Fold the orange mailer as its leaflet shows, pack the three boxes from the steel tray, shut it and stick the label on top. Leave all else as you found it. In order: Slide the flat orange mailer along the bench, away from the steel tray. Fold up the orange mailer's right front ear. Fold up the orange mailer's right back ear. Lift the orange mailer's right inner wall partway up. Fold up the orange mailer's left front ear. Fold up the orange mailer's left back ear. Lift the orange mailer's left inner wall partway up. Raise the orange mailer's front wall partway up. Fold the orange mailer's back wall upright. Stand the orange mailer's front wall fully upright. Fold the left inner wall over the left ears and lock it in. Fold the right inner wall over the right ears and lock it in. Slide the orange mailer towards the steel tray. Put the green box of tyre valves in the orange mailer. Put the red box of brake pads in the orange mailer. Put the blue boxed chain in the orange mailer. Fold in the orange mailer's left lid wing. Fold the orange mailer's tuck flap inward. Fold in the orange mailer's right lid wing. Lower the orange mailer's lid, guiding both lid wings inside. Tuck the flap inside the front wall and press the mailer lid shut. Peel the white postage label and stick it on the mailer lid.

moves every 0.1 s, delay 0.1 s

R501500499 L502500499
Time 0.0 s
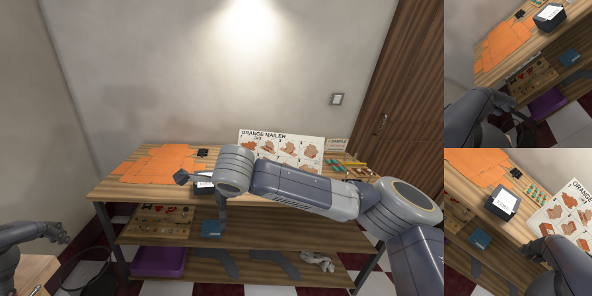C525 R501592344500600500501500600096t515488623i521606624m504606625r487607622l472604602e580559311 L410590304500600500499500400096t515512623i521394624m504394625r487393622l472396602e383601245 E501525

L502500499 E509501
E531505
R502501498 E563510
E595516
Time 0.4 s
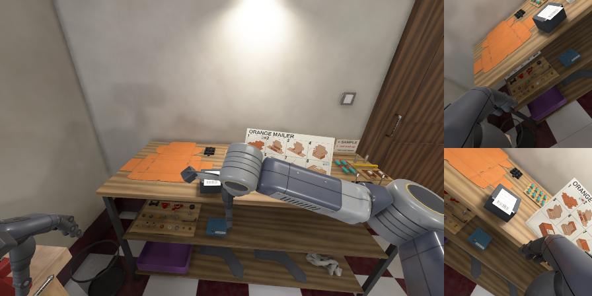C526 R509592344500600500508500600096t515488623i521606624m504606625r487607622l472604602e586559305 L416590310500600500492500400096t515512623i521394624m504394625r487393622l472396602e384601253 E505526

E621520
R501501499 E637522
E641523
E631521
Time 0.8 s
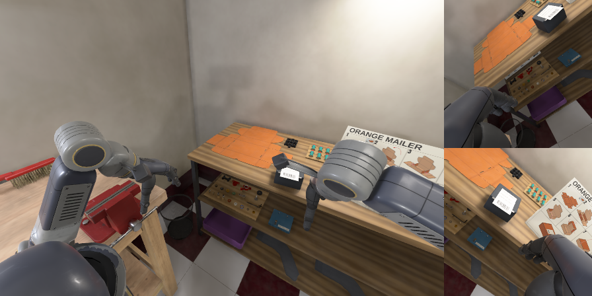C531 R565590324500600500557500582096t515488623i521606624m504606625r487607622l472604602e612557252 L467588341500600500443500418096t515512623i521394624m504394625r487393622l472396602e411600307 E535531

E609518
E577513
hold
hold
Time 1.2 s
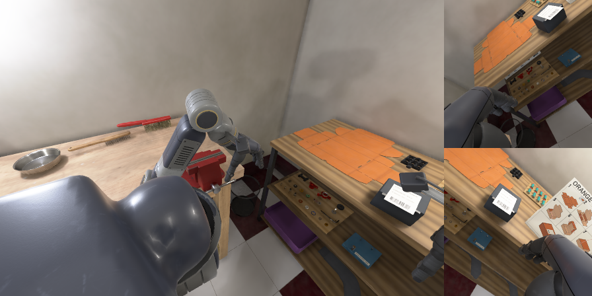C536 R600588286500600500587500549096t515488623i521606624m504606625r487607622l472604602e610556201 L519587345500600500413500451096t515512623i521394624m504394625r487393622l472396602e454598339 E561535

hold
hold
hold
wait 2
R500499498 L500498498
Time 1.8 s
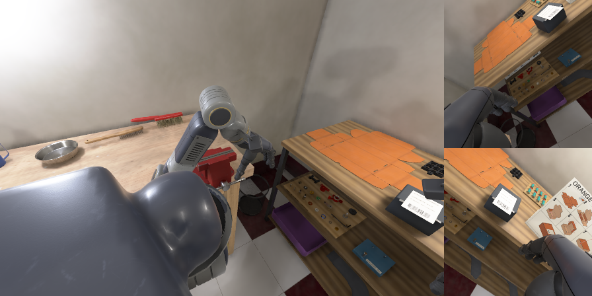C536 R602588283500600500589500546096t515488623i521606624m504606625r487607622l472604602e609556197 L523587344500600500411500454096t515512623i521394624m504394625r487393622l472396602e458598341 E563536

R500495498e498492510 L500494498e497499496
R500487498e498485510 L500487498e497492495
R500480498e498479510 L500480498e497486496
R499476498e498476511 L499474498e498480498
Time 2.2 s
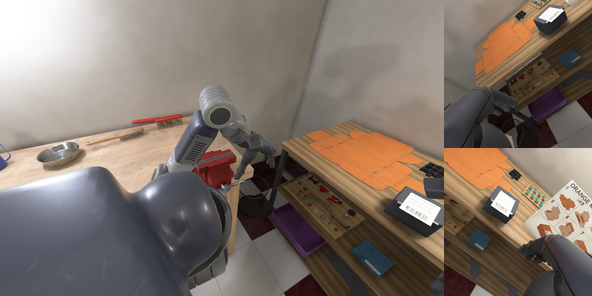C536 R602588282500600500589500546096t515488623i521606624m504606625r487607622l472604602e609556197 L523586344500600500411500454096t515512623i521394624m504394625r487393622l472396602e458598341 E563536

R499475498e498475511 L499473498e499480499
R500479498e498476511 L500478498e497483497
R500482498e498478510 L500481498e496486495
R500481498e498478511 L500480498e497485495
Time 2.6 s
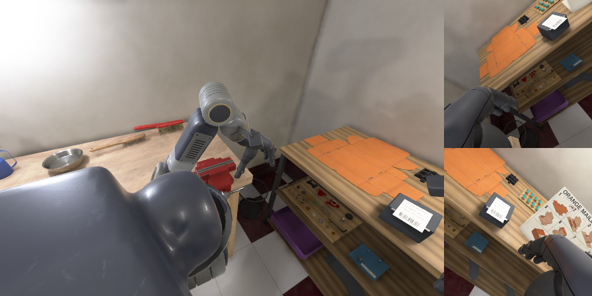C536 R602587282500600500589500546096t515488623i521606624m504606625r487607622l472604602e609556197 L523585344500600500411500454096t515512623i521394624m504394625r487393622l472396602e459597341 E563536

R500480498e498477511 L500479498e497484496
R500480498e498478511 L500480498e497485496
R500482498e498479511 L500481498e497487495
R499486498e498480511 L500484498e497490493
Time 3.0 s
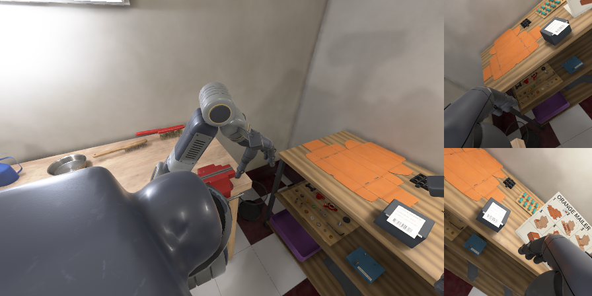C536 R602586282500600500589500546096t515488623i521606624m504606625r487607622l472604602e609556197 L523585344500600500411500454096t515512623i521394624m504394625r487393622l472396602e459597341 E563536

R499493498e498486511 L500491498e497498492
R500498498
hold
hold
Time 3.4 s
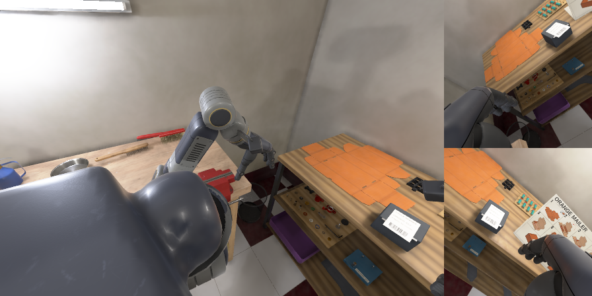C536 R602589282500600500589500546096t515488623i521606624m504606625r487607622l472604602e609556196 L523587344500600500411500454096t515512623i521394624m504394625r487393622l472396602e459598340 E563536

hold
hold
L500500497
L499501497
L499504498499500501500
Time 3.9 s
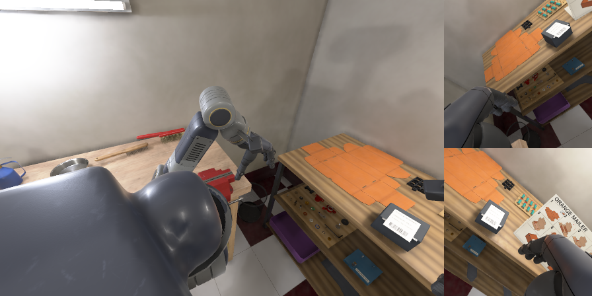C536 R602588282500600500589500546096t515488623i521606624m504606625r487607622l472604602e609556196 L523587344500600500411500454096t515512623i521394624m504394625r487393622l472396602e459598340 E563536

L498507498498499502500
L497510497497499503500
L496513496497499503500e490509490
L495515496496499503500e488510488
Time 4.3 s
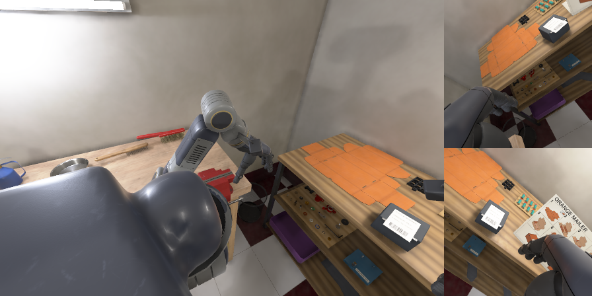C536 R602588282500600500589500546096t515488623i521606624m504606625r487607622l472604602e609556196 L522591343496600496412495453096t515512623i521394624m504394625r487393622l472396602e458600339 E563536

L494518495495499504500e489511486
L493521494494500505500e489512485
L493523493493500505500e489513484
L492525491492499505500e489514482
